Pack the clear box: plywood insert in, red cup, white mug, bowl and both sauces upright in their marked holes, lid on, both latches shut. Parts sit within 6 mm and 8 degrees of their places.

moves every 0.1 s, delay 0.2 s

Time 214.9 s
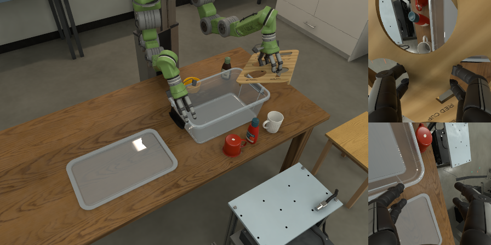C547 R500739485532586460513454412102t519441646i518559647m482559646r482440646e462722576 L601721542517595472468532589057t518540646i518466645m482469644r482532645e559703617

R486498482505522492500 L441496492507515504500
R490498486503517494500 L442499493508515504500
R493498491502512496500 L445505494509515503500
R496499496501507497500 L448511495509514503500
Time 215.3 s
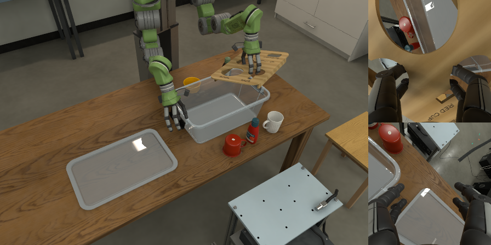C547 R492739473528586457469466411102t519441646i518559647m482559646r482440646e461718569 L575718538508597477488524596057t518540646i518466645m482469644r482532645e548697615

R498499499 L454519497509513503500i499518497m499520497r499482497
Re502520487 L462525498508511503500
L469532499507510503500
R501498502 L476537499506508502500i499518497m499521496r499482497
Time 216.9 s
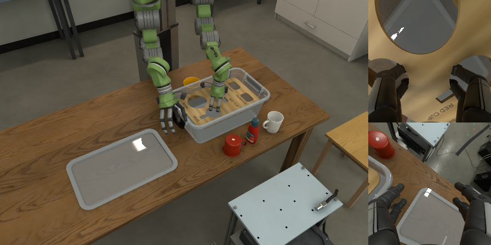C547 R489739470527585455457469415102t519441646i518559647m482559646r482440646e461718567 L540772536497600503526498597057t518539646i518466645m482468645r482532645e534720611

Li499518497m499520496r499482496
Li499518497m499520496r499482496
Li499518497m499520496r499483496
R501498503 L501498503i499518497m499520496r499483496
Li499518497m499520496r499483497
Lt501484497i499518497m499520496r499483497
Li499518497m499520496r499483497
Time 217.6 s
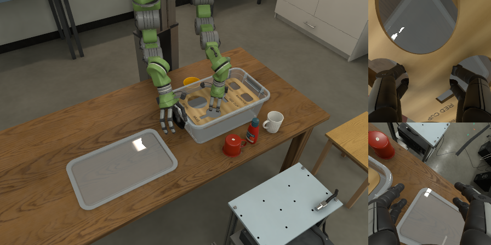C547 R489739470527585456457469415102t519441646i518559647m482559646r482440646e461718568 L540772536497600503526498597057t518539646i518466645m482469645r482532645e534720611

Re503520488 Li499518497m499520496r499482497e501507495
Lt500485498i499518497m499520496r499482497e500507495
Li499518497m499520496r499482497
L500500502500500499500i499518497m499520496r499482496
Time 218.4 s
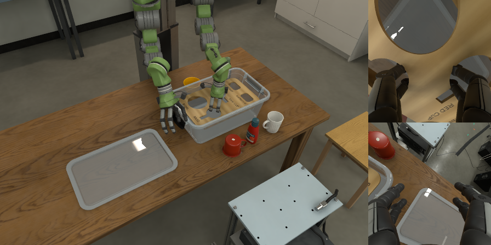C547 R489739470527585455457469415102t519441646i518559647m482559646r482440646e461723565 L540774536497600503526498597057t518539646i518466645m482469645r482532645e534723611

L500528502i498518497m499520496r498483497
L500527502i498518497m499520496r498482497
L500525502i498518497m498520496r498482496
L500520502i498518497m498520496r498482496
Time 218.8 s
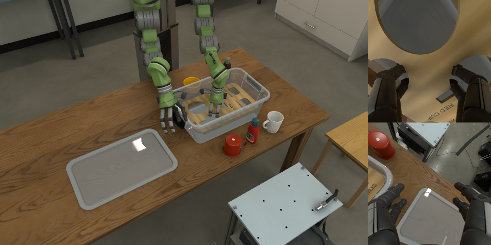C547 R489739470527585456457469415102t519441646i518559647m482559646r482440646e461723565 L541784536499600503527497596057t518539646i518466645m482469645r482532645e534728612

L500513502i498518497m498520496r498482496
L500506501i498518497m498520496r498482497
Li498518497m498520496r498483497e500505500
Li498518497m498520496r498483497
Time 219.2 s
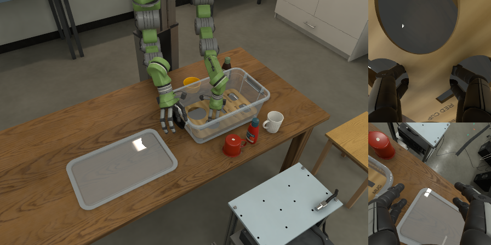C547 R490739470527585455457469415102t519441646i518559647m482559646r482440646e461723565 L541794537499600503527497596057t518539646i518466645m482469645r482532645e534732612

Li498518497m498520496r498482496
Li498518497m498520496r498482496
L500499502500500500500t500492499i499509499m499511499r499491499
L500498502t500501500i500501500m500501500r500500501
Li500499500m500499500r500501500
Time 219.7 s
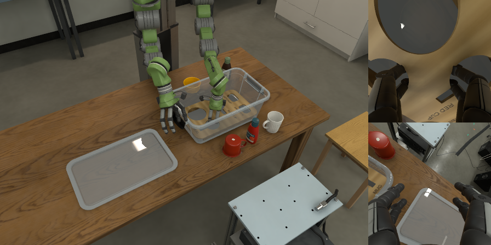C547 R490739470527585456457469415102t519441646i518559647m482559646r482440646e461723565 L541795537499600502527498596056t518539646i518467645m482469645r482532645e534733612

L500498501t500501500i500499500r500501500
Lt500501500i500499500m500499500
Lt500502500i500499500m500499500r500501500
R503499502 L499497501t500508501i500490501m500488501r500512501
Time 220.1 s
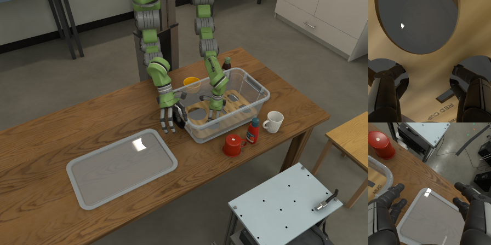C547 R490739470527585455457469415102t519441646i518559647m482559646r482440646e461723565 L541795537499600502527498596062t518542646i518464645m482466645r482535646e534733612

R508499502501500500500 L499496502499500499500t500515501i500482501m500479501r500520500
R516500502502500500500 L499495502t500516500i500477500m500477500r500524499
R527500502503500501500 L499497502499500500500t500508500i500487500m500488500r500513499
R540502504504499501500 L499497502499500500500t500499500i500497500m500497500r500503500
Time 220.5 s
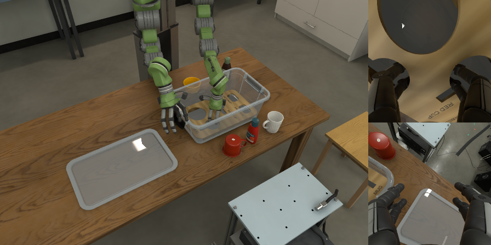C547 R491739470527586456457470415102t519441646i518559647m482559646r482440646e462722565 L540794536499600502526498596079t518550646i518455646m482456646r482545647e533733613

R550503505505499501500
R555505507506499501500 L500496501
R556508509506498500500 L500492501
R556511511506498500500 L500484501499499500500i500501500r500499500
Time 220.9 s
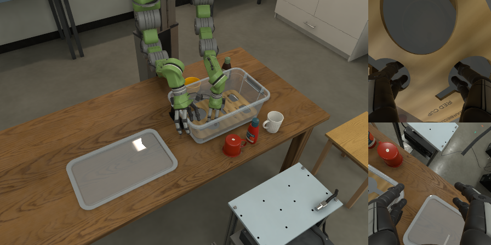C547 R507740471526589462458475413102t519441646i518559647m482559646r482440646e469718561 L540793537500600501527499596096t518556646i518443646m482444647r482557646e533733614

R555513513507498501500 L500477502497499500500
R554516515507498501500 L502469503492497503500
R552521517506498501500 L505462505484494506500
R548525517507499501500e528497492 L509455507479492508500
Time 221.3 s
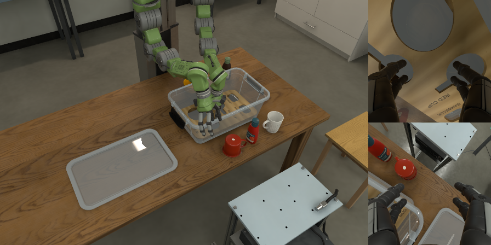C547 R532745474526593472461484409102t519441646i518559647m482559646r482440646e481713556 L540787536500600498526502597094t518555647i518445647m482444647r482555646e533732614

R544529517509498502500 L511450508478492509500
R531533512508498503500 L512448507479492510500
R515537506507499504500 L512446506481493510500
R504533502505499503500 L510449505483494509500
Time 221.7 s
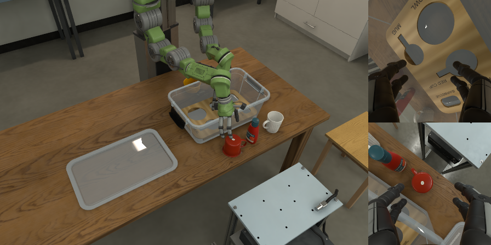C547 R553757481523596485463494407102t519441646i518559647m482559646r482440646e494709552 L543768538490595470514531594094t518555647i518445647m482444647r482555646e536736627

R499522500 L508452505485495508500
R498512500 L507459505488496507500
L506467505490497505500
L504476504493498504500
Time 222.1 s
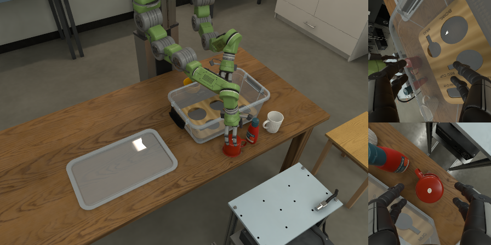C547 R558770482519598493465500406102t519441646i518559647m482559646r482440646e499708548 L548746539482582446499555583094t518555647i518445647m482444647r482555646e539736636

L502485502496499503500
L502492501498499501500
Re501507498 Le502507496
hold
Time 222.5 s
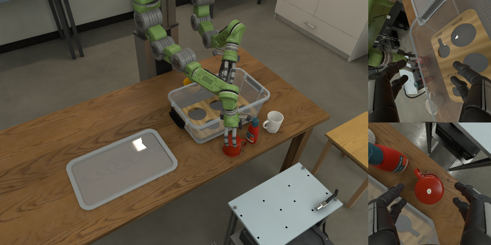C547 R557771482519598493465500406102t519441646i518559647m482559646r482440646e499709549 L550735540479574437492563577094t518555647i518445647m482444647r482555646e541734638

hold
hold
R499505503t499509500i500495500m500494500r500505500
R499512503
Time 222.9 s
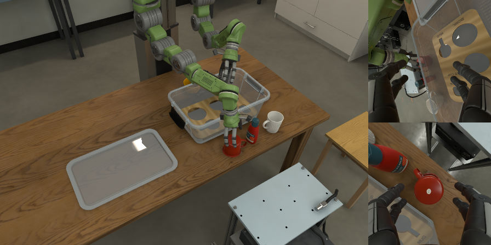C547 R557771482519598493465500406102t519441646i518559647m482559646r482440646e499711549 L550734540479574436492564576094t518555647i518445647m482444647r482555646e541735637

R499520503501500500500t500507500i500495500r500506500
R500524502t500501500i500495500m500494500r500506500
R499521502t500499500i500495500m500494500r500506500
R499514502i500495500m500494500r500506500
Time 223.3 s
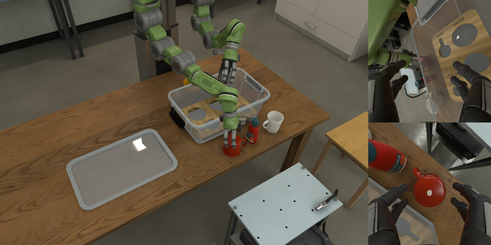C547 R557777482519598493465501406089t518449646i518555647m482554646r482445646e499713549 L550734540479574436492564576094t518555647i518445647m482444647r482555646e541735637

R499506501t500501500i500495500m500494500r500506500 L499499502
R499501501t500503500i500495500m500494500r500506500
Rt500504500i500495500m500495500r500505500
Rt500504500i500495500m500495500r500506500
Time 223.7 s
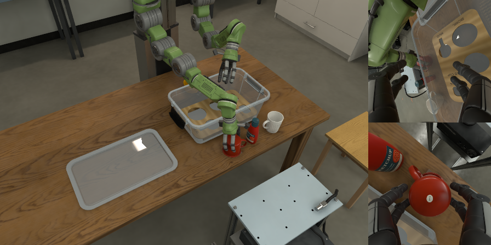C547 R557784483519598494465501406085t518449646i518549647m482547646r482452646e499716548 L550734540479574436492564576094t518555647i518445647m482444647r482555646e541735637

Rt500504500i500495500m500495500r500505500
Rt500504500i500495500m500495500r500505500
Rt500504500i500495500m500500501r500501500
Rt500505500i500499500
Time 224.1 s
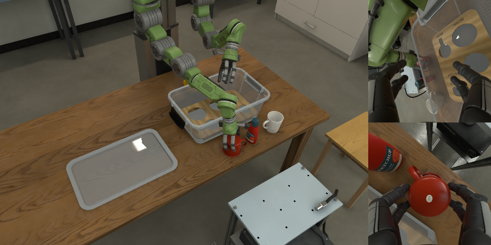C547 R557784482519598494465501406074t518453646i518543647m482542646r482457646e499716548 L550734540479574436492564576094t518555647i518445647m482444647r482555646e541735637

Rt500505500m500501500
Rt500503500i500495500m500495499r500505500
Rt500508500i500484499m500485498r500515499
R500498502t500515498i500474495m500476495r500523496
R500493502t500517497i500473494m500475495r500525495
R499487502
R499484501i500475495m500478496
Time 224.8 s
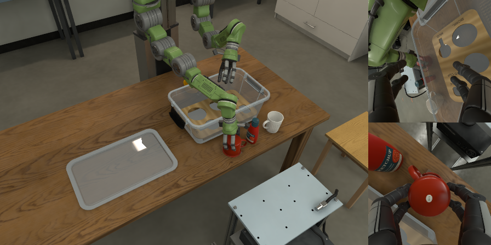C547 R557784482519598494465501406067t518458647i518541647m482540646r482459646e499716548 L550734540479574436492564576094t518555647i518445647m482444647r482555646e541735637

R499485501
R499490501m500477496
R499496502
hold
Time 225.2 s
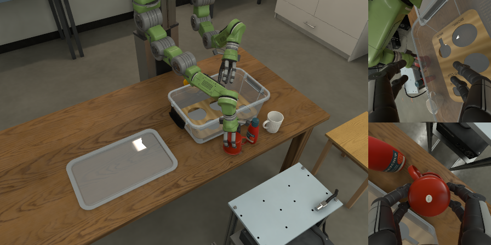C547 R557778482520598493465501406066t519458646i518540646m482539646r482459646e498714549 L550734540479574436492564576094t518555647i518445647m482444647r482555646e541735637

hold
R500496501 L503498503499500502500t500506500i500494500m500495500r500506500
R500493501500500498500 L506497504498500504500t500509500i500491500m500491500r500509500
R501485499505499490500 L512495506496500508500
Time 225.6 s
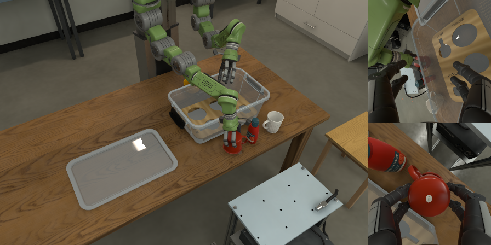C547 R557778482519598494465501406066t519458646i518540646m482539646r482459646e498713549 L550734540479574436492564576094t518555647i518445647m482444647r482555646e541735637

R502476495510498482500 L519493509495500512500
R503469492512498477500e482490479 L525491512494500516500
R503468493514498475500 L529489514493500520500
R504467497513499473500e481501483 L532488515492501524500e513498505
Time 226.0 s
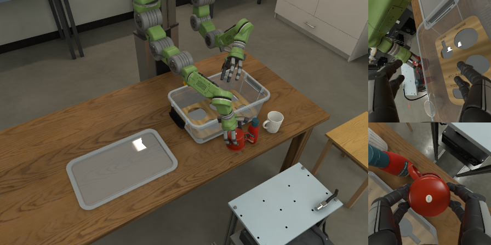C547 R559770481537593503468515407066t519458646i518540646m482539646r482459646e495711546 L556731542469566432482566573111t518564647i518436647m482436647r482564647e545735639

R505464503512501473500e480509491 L534487517491502527500
R505464514511503473500 L533487517492503529500e527500504
R505461525509504473500 L530487516493504529500e530502500
R504462537510504474500 L526488514494506529500
